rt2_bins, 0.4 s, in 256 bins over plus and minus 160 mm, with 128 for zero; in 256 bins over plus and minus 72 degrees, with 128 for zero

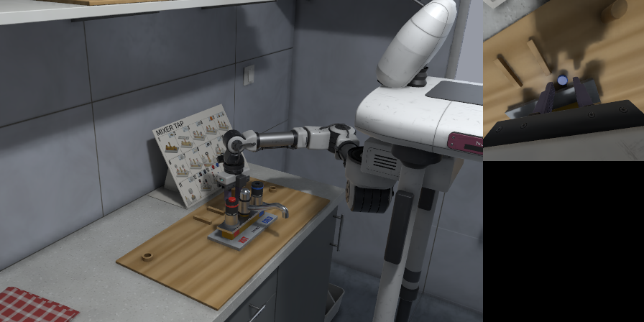R 706 -56 52, 0 0 -100, -18 -98 0, 36. Base. Camera -73 1123 801, 50 -78 -39, -84 -55 3

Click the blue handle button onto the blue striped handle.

0 128 130 120 128 128 128 171 128 128 128
